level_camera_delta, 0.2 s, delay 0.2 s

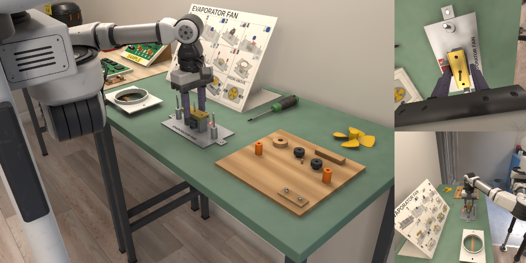R -32 429 905, 0 100 0, -78 0 -62, 41. Base. Camera 483, -3 48 88, 100 6 0

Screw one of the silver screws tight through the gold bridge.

R503467494500495500501
